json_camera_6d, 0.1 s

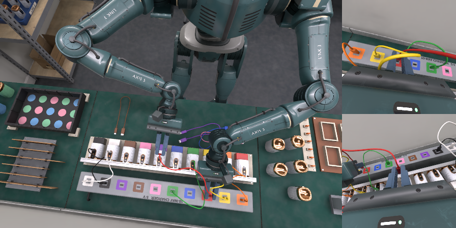R -36 128 634, -16 98 14, -98 -17 6, 11. L 136 280 638, -7 94 33, -99 -9 5, 15. Base. Camera 825, -1 -34 -94
{"right": {"position": [-0.036, 0.128, 0.634], "rotation": [-0.082, 0.133, -0.988, -0.984, -0.171, 0.058], "gripper": 0.011}, "left": {"position": [0.136, 0.280, 0.638], "rotation": [-0.072, 0.326, -0.942, -0.995, -0.091, 0.045], "gripper": 0.015}, "base": [0.000, 0.000, 0.000]}

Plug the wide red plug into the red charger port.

{"right": {"position": [-0.034, 0.134, 0.650], "rotation": [-0.047, 0.048, -0.998, -0.992, -0.117, 0.042], "gripper": 0.000}, "left": {"position": [0.135, 0.282, 0.645], "rotation": [-0.075, 0.324, -0.943, -0.994, -0.096, 0.046], "gripper": 0.000}, "base": [0.000, 0.000, 0.000]}
